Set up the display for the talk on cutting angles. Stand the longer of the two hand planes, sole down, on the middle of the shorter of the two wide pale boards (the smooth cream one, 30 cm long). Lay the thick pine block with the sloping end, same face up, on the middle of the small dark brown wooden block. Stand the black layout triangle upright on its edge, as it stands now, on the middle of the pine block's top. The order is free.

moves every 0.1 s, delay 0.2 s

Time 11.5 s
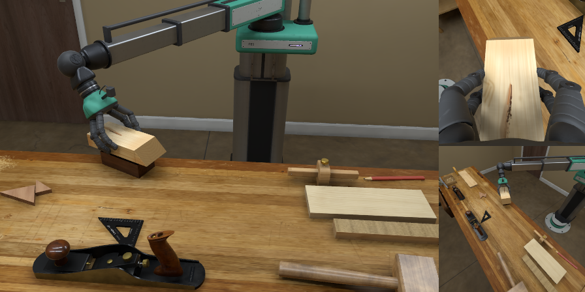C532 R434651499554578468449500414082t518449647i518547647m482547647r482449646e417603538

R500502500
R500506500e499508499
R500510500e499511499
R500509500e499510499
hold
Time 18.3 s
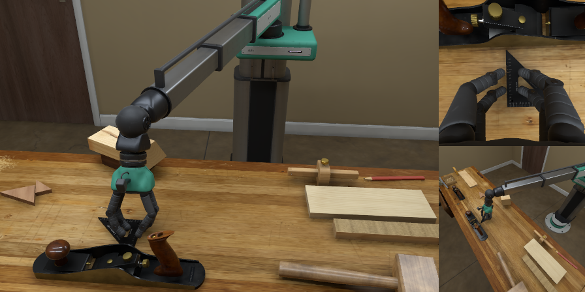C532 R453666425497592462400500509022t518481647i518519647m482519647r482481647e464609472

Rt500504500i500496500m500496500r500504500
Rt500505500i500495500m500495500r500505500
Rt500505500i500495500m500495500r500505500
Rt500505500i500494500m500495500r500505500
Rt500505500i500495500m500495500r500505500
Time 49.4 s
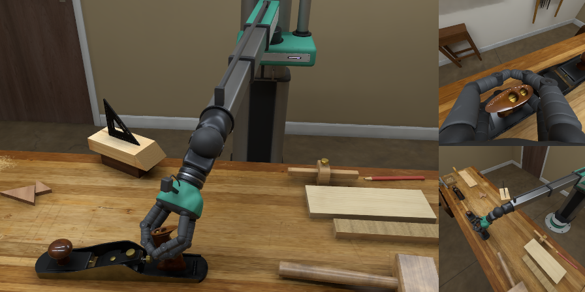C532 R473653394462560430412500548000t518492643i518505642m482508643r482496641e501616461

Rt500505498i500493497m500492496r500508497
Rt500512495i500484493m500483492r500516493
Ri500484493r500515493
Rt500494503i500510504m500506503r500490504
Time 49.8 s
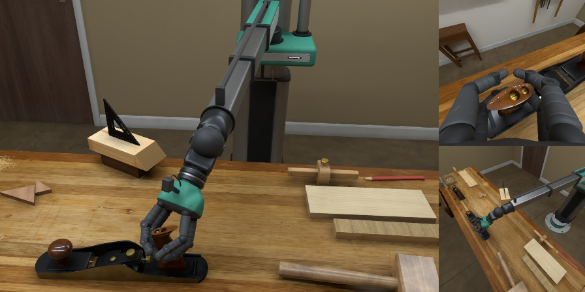C532 R473653394462560430412500548000t518492643i518505643m482509644r482495642e502616461

Ri500513505
Ri500513505r500490504
Ri500505502
Ri500499500m500500501r500499501
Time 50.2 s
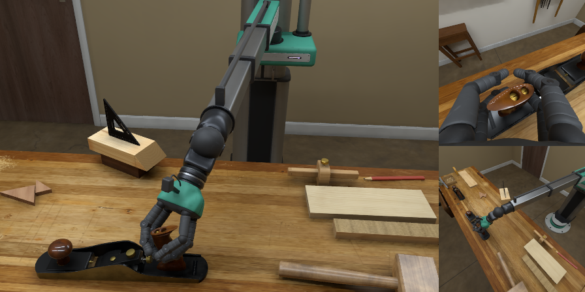C532 R473653394462560430412500548013t518486646i518515647m482514646r482487646e502616461

hold
Rm500499500
hold
R500500501
R502500505500498500500
R504500510500495500500
R506500517500493500500
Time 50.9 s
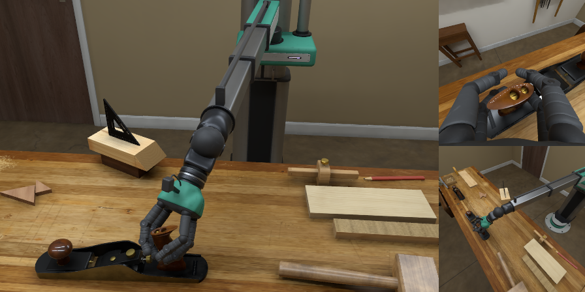C532 R473653394462560430412500547013t518486646i518514647m482514647r482486647e502616462

R508500522500491500500m500499499
R510500527500489500500
R511500530500488500500m500496498r500504498
R513500531500488500500m500495498r500505498
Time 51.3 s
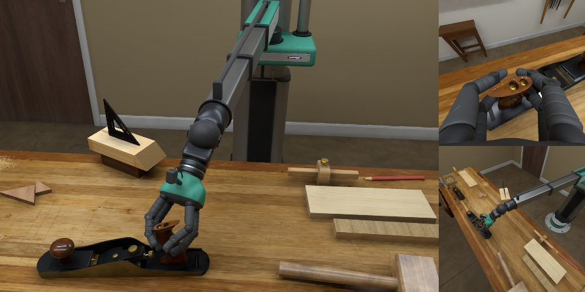C532 R476653401471560426407500537014t518486646i518515647m482517648r482483648e500616470

R515500533501488500500m500493497
R517500533501488500500i500496499m500492497r500506498
R517500534500489500500m500491497r500506497
R517500533500489500500i500495498m500490496r500507497
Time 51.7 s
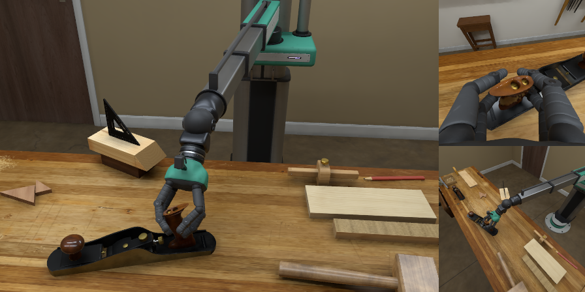C532 R481653414484560421402500520016t518486646i518517647m482519648r482483648e497616484

R518500533501489500500i500494498m500489496
R518500533501490500500m500488496r500507497
R519500533501491501500m500488496r500508497
R520500533501491501500i500494499m500487496
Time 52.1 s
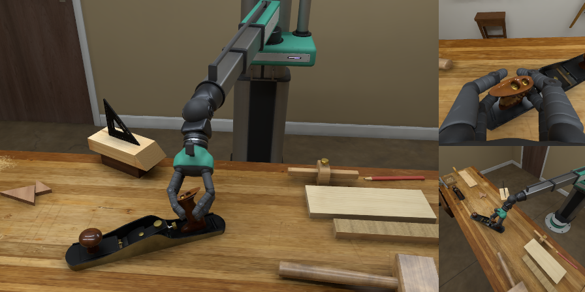C532 R488653427497560420400500504015t518486646i518516647m482519648r482484647e496616498

R521500532500492500500m500486495
R521500532500493500500i500493498m500486495r500509497
R521500532501493500500m500485495
R521500531501493500500m500485494r500510496
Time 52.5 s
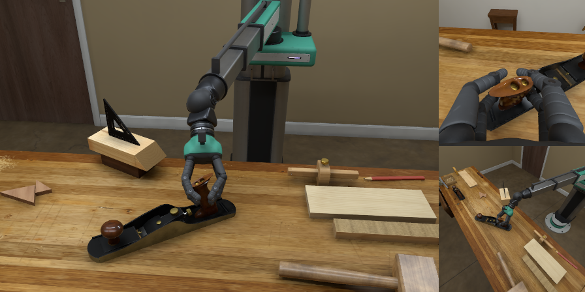C532 R496653441507560420400500491014t518486646i518515647m482518648r482484647e499616514

R521500531500494501500m500484494
R523500531500494501500r500510496
R524500530501495500500m500484494
R524500530501495500500m500484494r500510497
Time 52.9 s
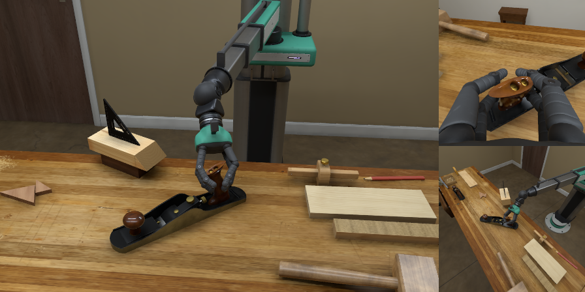C532 R503653452513560421401500484013t518486646i518514646m482517647r482485647e502616523

R524500530500496500500i500495499m500484493
R525500530501496500500
R525501528501497500500r500505498
R522500525500498500500r500502499
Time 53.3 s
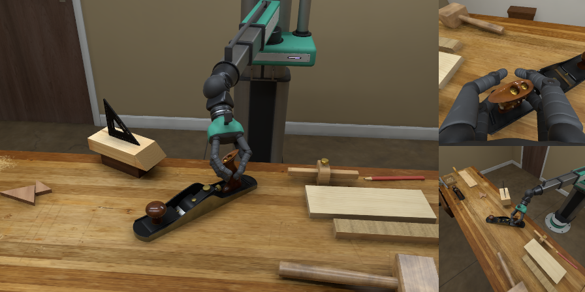C532 R514653465519560422403500477010t518486646i518512646m482512646r482491645e509616537

R518500521500498500500i500502501r500499500
R514500516i500504501m500492496r500497501
R511500511i500504501m500493497r500494502
R507501506m500494497r500494502
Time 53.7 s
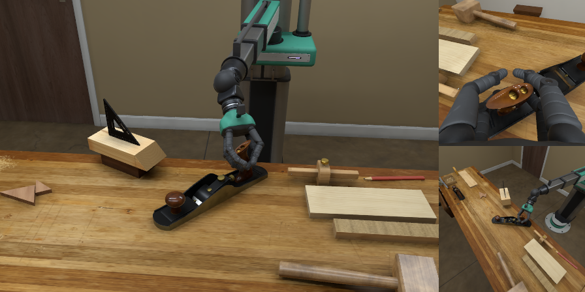C532 R521653474521560423403500474010t518486646i518511646m482509645r482492644e515616545

Rm500495498
Ri500501500m500495498
R501500502m500496499
Rt500496500i500505500m500509502r500495501
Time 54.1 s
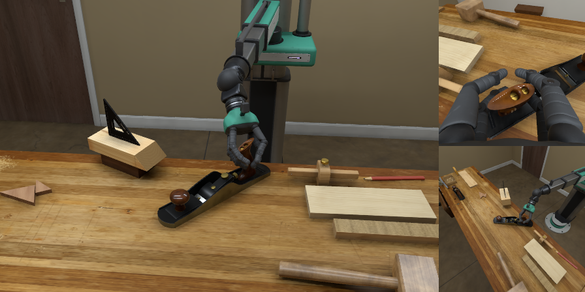C532 R523653475521560423404500474012t518486646i518513646m482510645r482487646e516616547

Rt500488500i500513500m500520501r500487500
Rt500480500i500520500m500530500r500479500
Rt500476500i500525500m500530499r500474500
Rt500474500i500527500m500526500r500472500
Rt500475500i500528500m500523500r500472500
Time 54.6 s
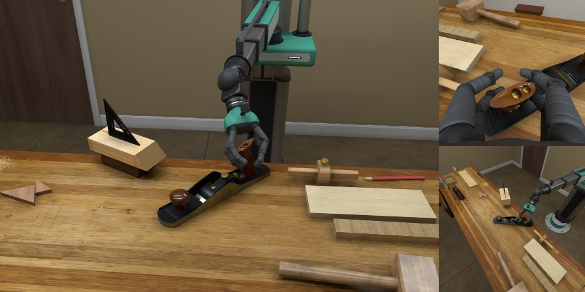C532 R523653475521560423403500474043t518470647i518528647m482533647r482472646e516616547

Rt500475500i500528500m500524500r500472500
Rt500479501i500524500m500522500r500476500
Rt500485500i500516499r500485499
Ri500507499m500513498
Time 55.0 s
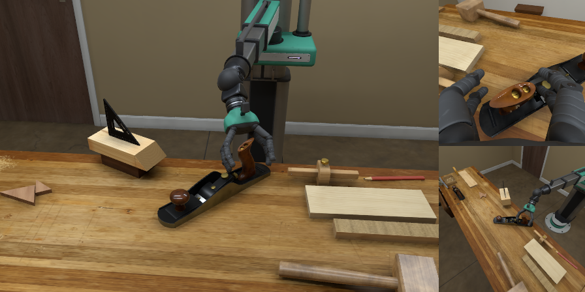C532 R523653475521560423403500474102t518441647i518558647m482559647r482441647e516616547

Rt500497499
Rm500502499
hold
R500496500e500495500
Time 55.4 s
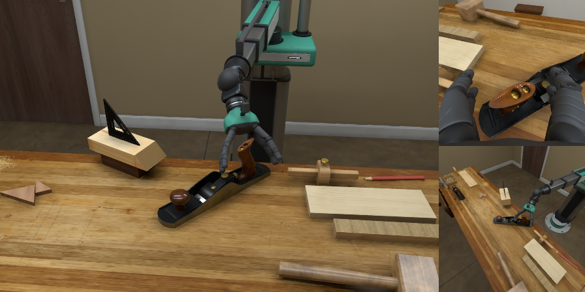C532 R523653475521560423403500474126t518426647i518574647m482575646r482426646e516616547

R500488500m500499500e500487500
R500479500e500481501
R500474500e500478502
R500472500e500478502
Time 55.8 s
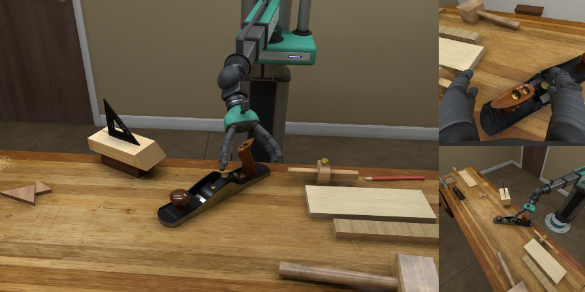C532 R523651475521560423403500474126t518426647i518574646m482574646r482426646e516614547

R500473500e500478502
R500475500e500478501
R500479500e500478499
R500485500e501482497
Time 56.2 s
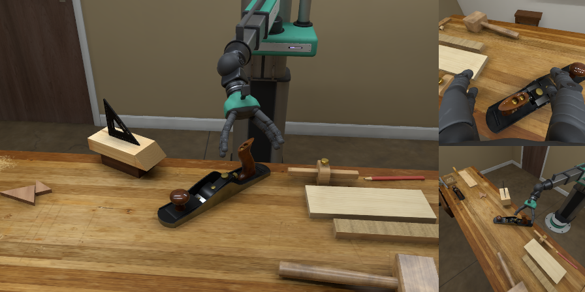C532 R523639475521559422403500474126t518426647i518574646m482574646r482426646e516601547

hold
hold
hold
hold
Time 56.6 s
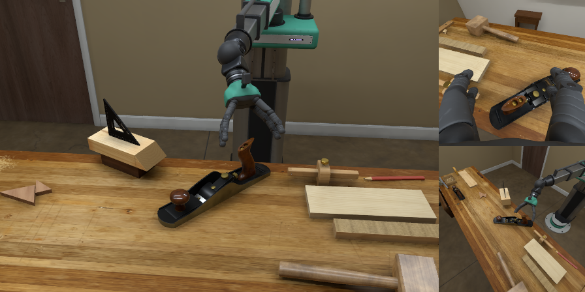C532 R523633475521560423403500474126t518426647i518574646m482574646r482426646e516597547

R500504502503498500500t500502500i500498500m500497500r500502500
R500510503506496501500t500511500i500490500m500489500r500511500
R500514503509492501500t500512500i500488500m500487500r500512500
R500517504511489502500t500510500i500490500m500495500r500510500
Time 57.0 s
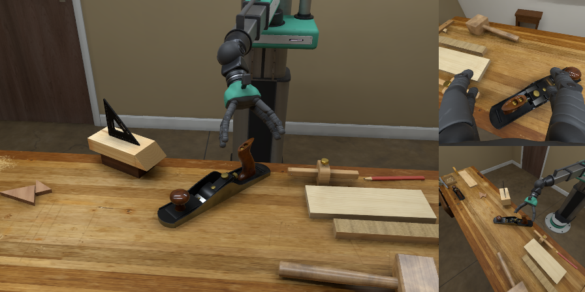C532 R523635476522562425404501472126t518427647i518572647m482571646r482428647e515597546

R500517504511487503500t500500499i500496500m500497500
R500515504511486503500t500499500i500498500
R499512504509485503500t500500499
R498510505507483504500t500502500i500499500
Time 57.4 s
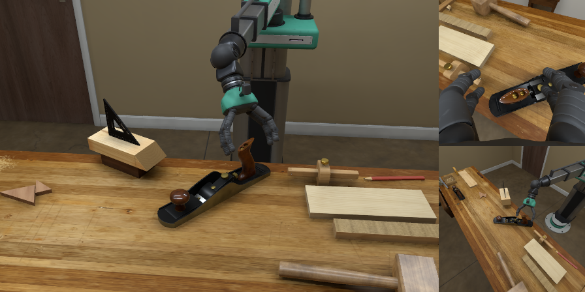C532 R523641478530572438409502459107t518438647i518561647m482562647r482440647e511597540

R497508505505483505500t500505501i500492501m500491501r500508501
R497507505503483505500t500501500i500499500m500499500r500501500
R497506505502482505500t500501500i500501500r500499500
R496504504501482505500
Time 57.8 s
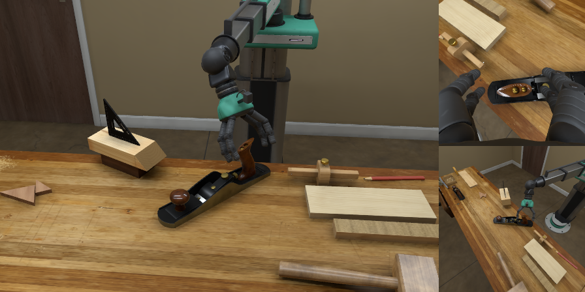C532 R523646480538580454421502438104t518439647i518559647m482559647r482441647e506597532

R495504504500482504500
R494504503500483504500
R494503502499483504500
R493502501498482504500
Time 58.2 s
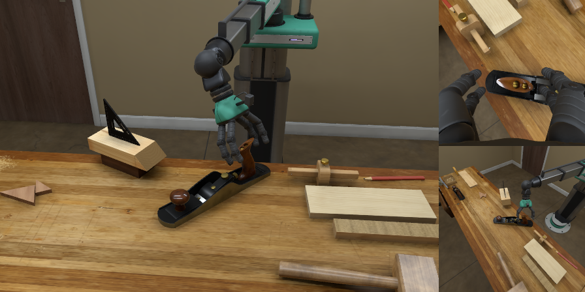C532 R521648483543584467441498419104t518440647i518559647m482559647r482441647e502597527

R492502500498482504500
R492503499498483505500
R492503498498483504500
R492502497498482504500
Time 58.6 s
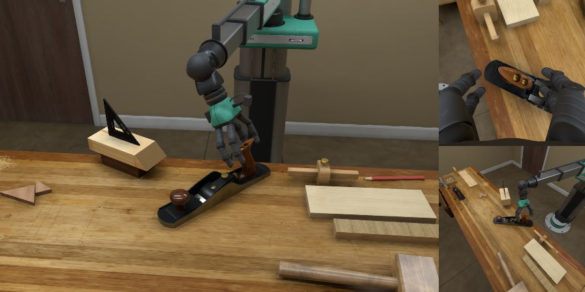C532 R518650484546586476465493407104t518440647i518559647m482560647r482441647e497597522

R491502495498482504500
R491502493499482503500
R491502492499482503500
R490503490499482503500
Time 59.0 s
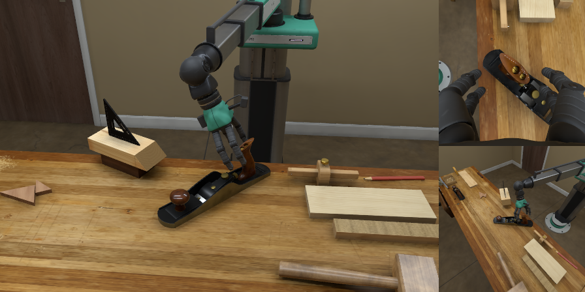C532 R514651482545588487496488401104t518440647i518559647m482560647r482441647e493597512

R491503488500483503500
R490503486501483502500
R490502485502482502500
R489501485502482502500
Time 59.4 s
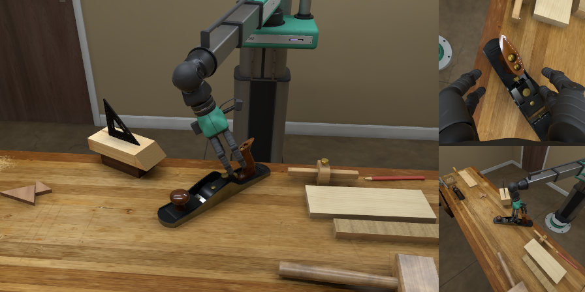C532 R510652478543590499523487403104t518440647i518559647m482560647r482441647e490597500

R490500484503482502500
R490500483505483501500
R491499482506484501500
R491498484506486501500
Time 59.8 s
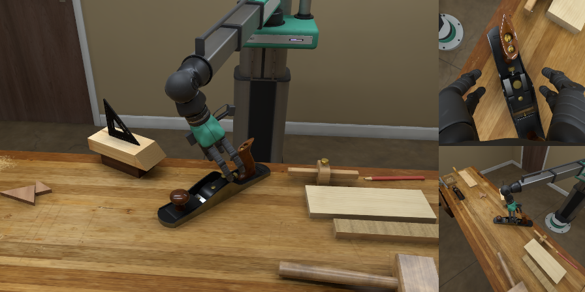C532 R505652471540591514549492413104t518440647i518559647m482560647r482441647e488597484

R493498489505489500500
R496498493504493500500
R498499497
hold
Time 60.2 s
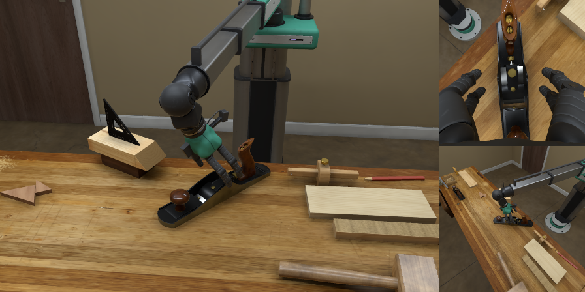C532 R502652466535589527564498423104t518440647i518559647m482560647r482441647e487597473

R500500500500499500500
hold
R500501500500500500500
R500500500
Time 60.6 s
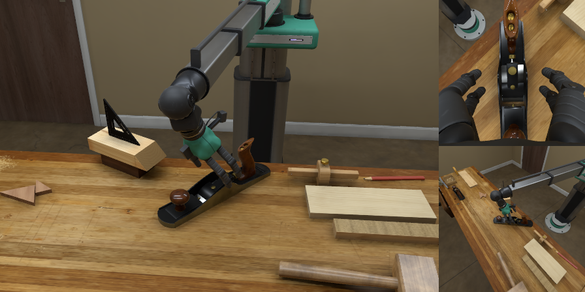C532 R501651465534589530566500425104t518440647i518559647m482560647r482441647e487597470

hold
R500502500
R500509500e500509500
R500518500e501517501
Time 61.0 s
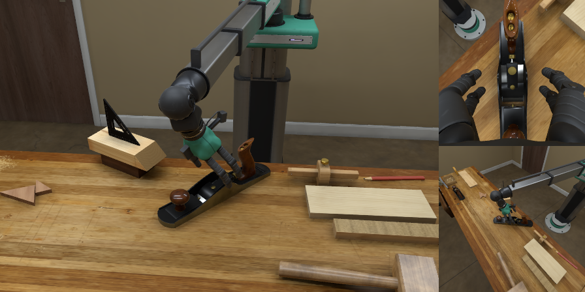C532 R501651465534589530566500425104t518440647i518559647m482560647r482441647e487597471

R500524500e501521501
R500526500e502522502
R500524500e501522501
R500520500e499520499
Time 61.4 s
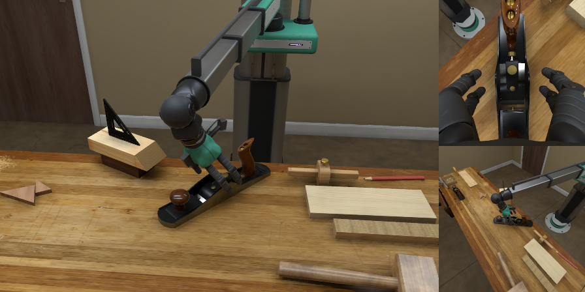C532 R501659465534589530566500425104t518440647i518559647m482560647r482441647e487606471

R500511500e499512499
hold
hold
hold
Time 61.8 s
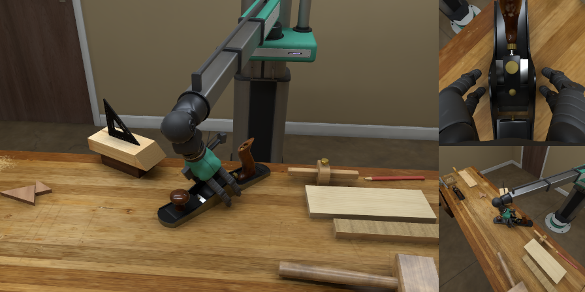C532 R501666465534589530566500425104t518440647i518559647m482560647r482441647e487611471

hold
Rt500506500i500495500m500494500r500505500
Rt500512500i500489500m500488500r500511500
Rt500511500i500489500m500488500r500511500
Rt500508500i500489500m500488500r500511500
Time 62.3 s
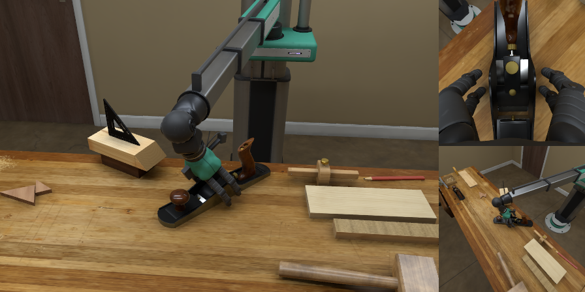C532 R501666465534589530566500425098t518443647i518557647m482557647r482443647e487611471

Rt500504500i500489500m500488500r500511500
Rt500504500i500489500m500488500r500511500
Rt500505500i500489500m500488500r500512500
Rt500508500i500501500m500501500r500506500
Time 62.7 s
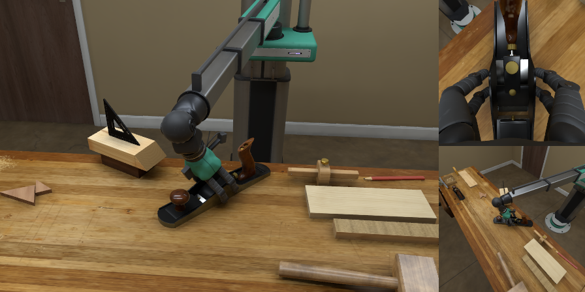C532 R502666465534589530566500425072t518454647i518542647m482541647r482459647e487611471

Rt500510500r500499500
Rt500504500i500498499m500498499r500502499
Rt500508499i500479497m500479497r500517497
Rt500518496i500465492m500465492r500531492
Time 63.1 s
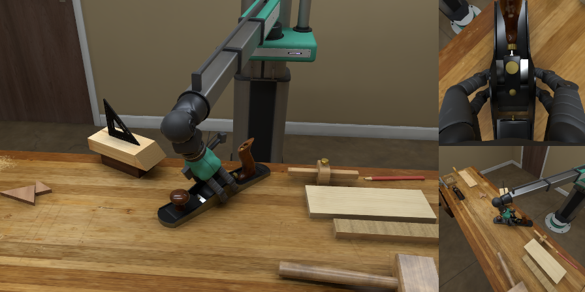C532 R501666465534589530566500425066t518461647i518543647m482542647r482460647e487611471

Rt500525493i500459487m500459487r500539488
Ri500461488m500461488
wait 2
R499499500
R499493500e499494500
R499484500e500485500
R500475501e499479498
